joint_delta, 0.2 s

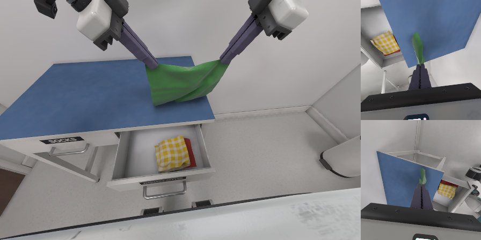R joints 104 52 -71 103 101 -91 -41, 497 -189 975, 33 30 -89, -93 -4 -36, 2. L joints 117 36 -92 97 -66 68 149, 496 29 974, 24 -49 -84, 96 1 27, 2. Torso joints 185. Base. Head -7 52. Camera 145 -9 1147, 62 -7 -78, -12 -99 0

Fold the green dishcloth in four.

R520498512499507481510501 L517494511492511516505501 B500500500
